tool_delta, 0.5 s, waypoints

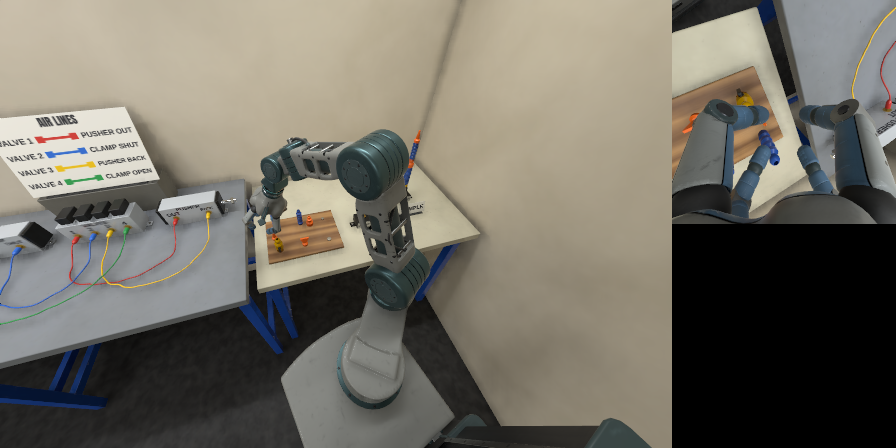R -249 565 524, -39 91 10, -60 -34 73, 58, tips 0 -38 158, 39 0 158, 0 39 158, -39 0 158. Base. Camera 742, 0 74 67, 100 0 0

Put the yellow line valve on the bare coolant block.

R470467553543480465499t500500500i500500500m500500500r500500500 B500500500
